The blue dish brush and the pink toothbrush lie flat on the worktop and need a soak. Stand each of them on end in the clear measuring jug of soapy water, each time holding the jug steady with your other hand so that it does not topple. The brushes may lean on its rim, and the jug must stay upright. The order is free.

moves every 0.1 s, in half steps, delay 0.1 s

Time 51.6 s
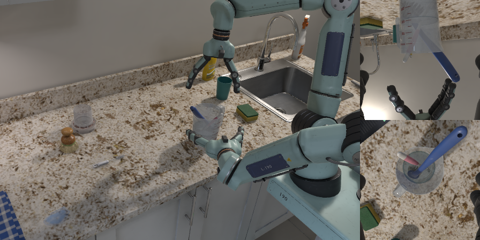C535 R542657538497599486400498507152t500409676i515590678m485590678e628570525 L545683498493526596400500492152t500592676i515409678m485409678e606605397

R494512496520500497500 L500498500
R498510498514500497500
R502506498508500497500
hold
hold
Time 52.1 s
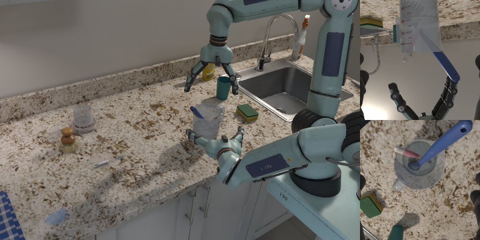C535 R541659538500600500400500507152t500409676i515590678m485590678e626569523 L545683498493526596400500493152t500592676i515409678m485409678e606605397

hold
R500512500
R500528500
R500546500
R500558500500498502500
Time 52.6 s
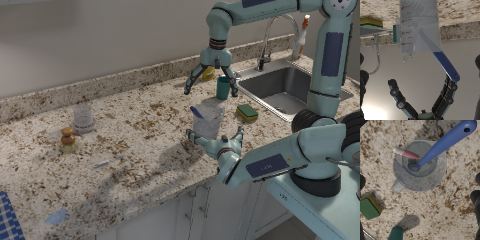C535 R541663538500600500400500507152t500409676i515590678m485590678e625569523 L545683498493526596400500493152t500592676i515409678m485409678e606605397

R500564500
R500566500
R500570500
R500568500
R500560500
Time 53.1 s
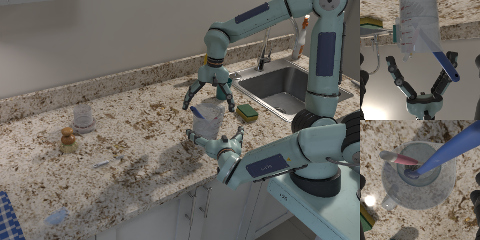C535 R541681538500600500400500506152t500409676i515590678m485590678e618569523 L545683498493526596400500493152t500592676i515409678m485409678e606605397

R502548500t500502500i500498500m500499500
R500536500t500506500i500495500m500495500
R502526500t500509500i500492500m500492500
R500512500t500510500i500491500m500490500
Rt500500501i500499500m500501500
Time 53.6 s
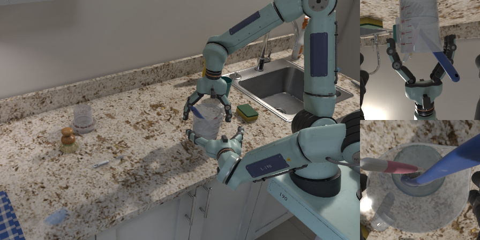C535 R541692538500600500400500506143t500417677i515583679m485583679e611569522 L545683498493526596400500493152t500592676i515409678m485409678e606605397

Rt500505502i500496501m500497501
Rt500498499i500499499m500498499
Rt500502499i500497499m500497499
Rt500502499i500497499m500498499
Rt500504500i500495500m500496500
Ri500495500m500495500
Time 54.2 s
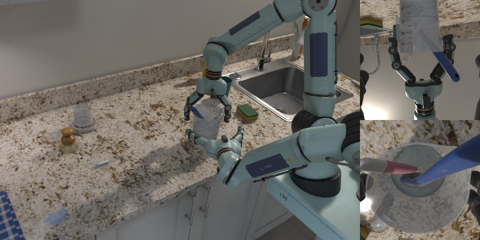C535 R541692538500600500400500506133t500421677i515577678m485578678e611569522 L545683498493526596400500493152t500592676i515409678m485409678e606605397

Rt500503500i500495500m500495500
Ri500495500m500495500
Rt500502500i500495500m500495500
Rt500503499i500495500m500495500
Rt500503499i500495500m500495500
Rt500504500i500494500m500495500
Rt500504500i500494500m500495500
Rt500499500i500494500m500495500
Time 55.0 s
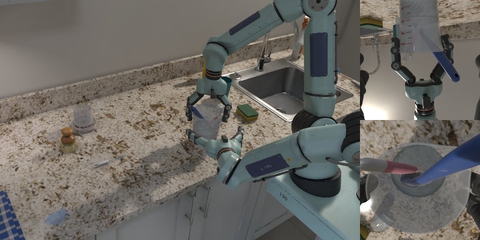C535 R541692538500600500400500506115t500428676i515565678m485566678e611569522 L545683498493526596400500493152t500592676i515409678m485409678e606605397

Ri500499500m500495500
Rm500495500
Rm500495500
R500500500t500509501i500496500m500497500
Rt500518501i500490500m500492500
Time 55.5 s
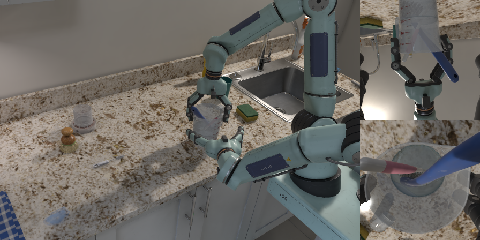C535 R541692538499600500400499506114t500426676i515562678m485561678e611569522 L545683498493526596400500493152t500592676i515409678m485409678e606605397

Rt500524501i500485500m500487500
Rt500522501i500483500m500484500
Rt500520501m500483500
hold
hold
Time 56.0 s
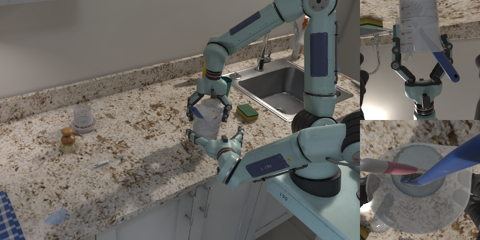C535 R541692538499600500400499506108t500431676i515562678m485561678e611569522 L545683498493526596400500493152t500592676i515409678m485409678e606605397

R498484502500500498500
R495470508
R484466531
R476468556
R469480574
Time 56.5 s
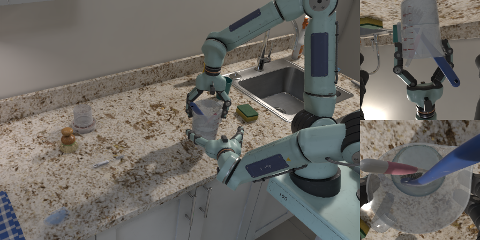C535 R539688541500600500400500505108t500432676i515562678m485562678e611569522 L545683498493526596400500493152t500592676i515409678m485409678e606605397

R465490581
R466496583
R465496581502500500500
R466496583
R464496583
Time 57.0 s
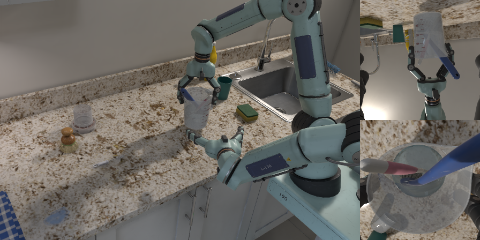C535 R530686562501600499400501506108t500432676i515562678m485562678e596572521 L545683498493526596400500493152t500592676i515409678m485409678e606605397

R466496583
R465496581
R466496583
R466496583
R466496583
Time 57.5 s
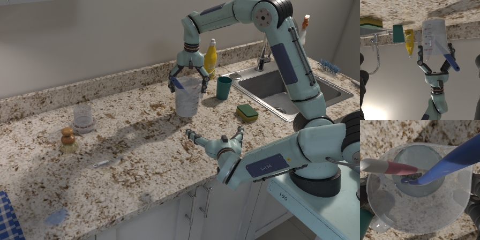C535 R521686583501600500400501506108t500432676i515562678m485562678e576582523 L545683498493526596400500493152t500592676i515409678m485409678e606605397

R465494581
R469494576
R471498568
R476506558
R483516543
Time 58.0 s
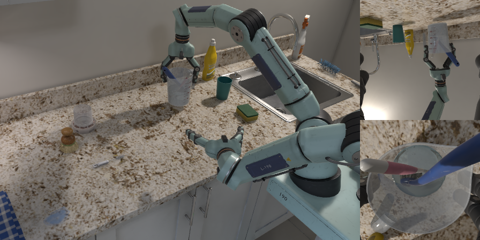C535 R512686604501600500400501506108t500432676i515562678m485562678e562599533 L545683498493526596400500493152t500592676i515409678m485409678e606605397

R492520523
R497518508
R500510500
R502504500
R502500498
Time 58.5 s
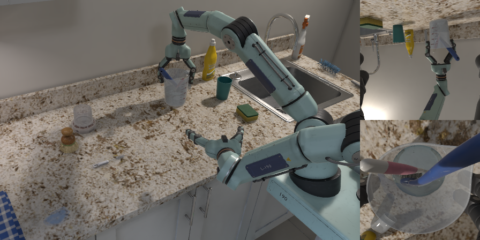C535 R509692610501600500400501506108t500432676i515562678m485562678e558606538 L545683498493526596400500493152t500592676i515409678m485409678e606605397

R500502498t500514501i500486500m500487500
Rt500505500i500495500m500496500
Rt500499500i500501500m500501500
R500502500
Ri500501500m500501500
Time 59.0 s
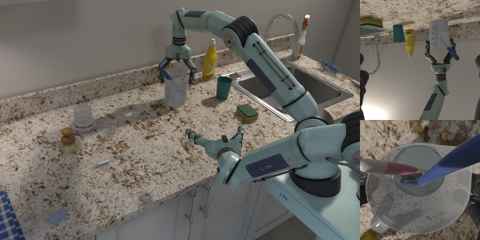C535 R509692610500600500400500506110t500430676i515563678m485562678e558606538 L545683498493526596400500493152t500592676i515409678m485409678e606605397

Rt500500501i500501500m500501500
Rt500498500i500503500m500503500 L500500500
Rt500496500i500508500m500508500
Rt500492500i500510500m500511500
Rt500490500i500511500m500512500
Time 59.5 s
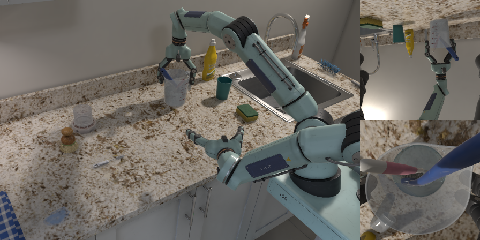C535 R509692610500600500400500506118t500426676i515567678m485566678e558606538 L545683498493526596400500493152t500592676i515409678m485409678e606605397

Rt500493501i500511500m500511500
Rt500495501
Rt500499501
Rt500501500
hold
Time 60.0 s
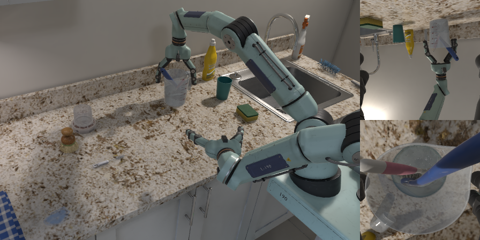C535 R509692610500600500400500506143t500415677i515582678m485581678e558606538 L545683498493526596400500493152t500592676i515409678m485409678e606605397

hold
hold
hold
R502480500
R504460500
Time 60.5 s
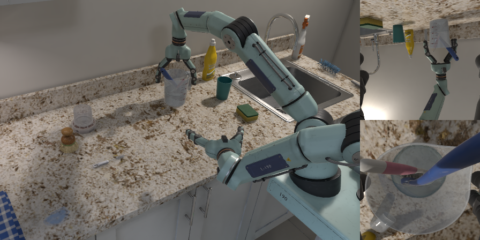C535 R509692610500600500400500506142t500417677i515582678m485581678e558606538 L545683498493526596400500493152t500592676i515409678m485409678e606605397

R504436498
R506424494
R513414485
R522414474
R533420462
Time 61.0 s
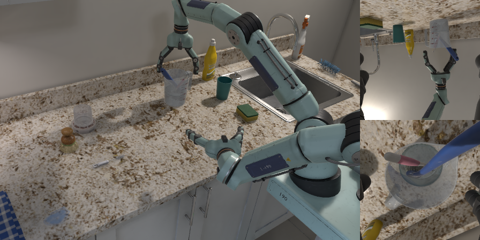C535 R511676609500600500400500506142t500417677i515582678m485581678e562600536 L545683498493526596400500493152t500592676i515409678m485409678e606605397

R543430453
R548440447
R554448442
R558456438
R560462436
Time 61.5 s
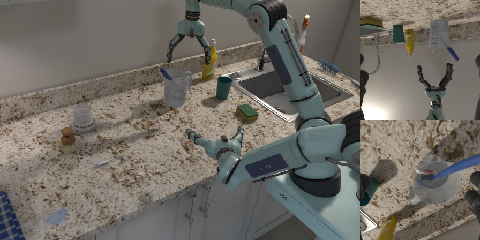C535 R522658597500600501400500506142t500417677i515582678m485581678e577583527 L545683498493526596400500493152t500592676i515409678m485409678e606605397

R560470436
R556474440
R545480451
R532486464
R517494481
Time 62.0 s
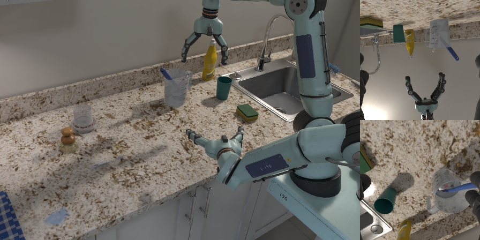C535 R536650581500600501400500506142t500417677i515582678m485581678e603571522 L545683498493526596400500493152t500592676i515409678m485409678e606605397

hold
hold
hold
hold
hold
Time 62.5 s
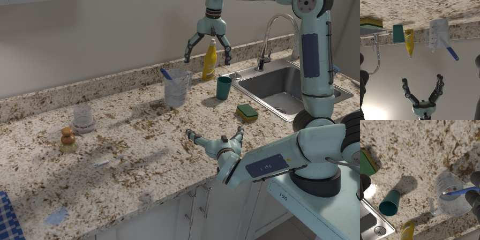C535 R539649579500600500400500506142t500417677i515582678m485581678e606570522 L545683498493526596400500493152t500592676i515409678m485409678e606605397

hold
hold
hold
hold
hold
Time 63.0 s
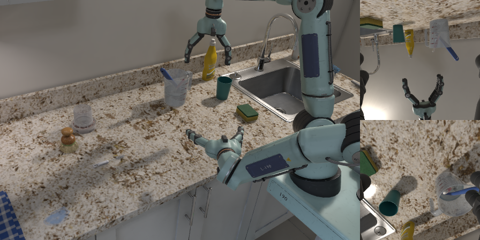C535 R539649579500600500400500506142t500417677i515582678m485581678e606570522 L545683498493526596400500493152t500592676i515409678m485409678e606605397

hold
hold
hold
hold
hold
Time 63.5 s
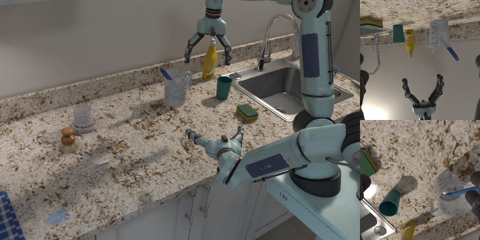C535 R539649579500600500400500506142t500417677i515582678m485581678e606570522 L545683498493526596400500493152t500592676i515409678m485409678e606605397

done
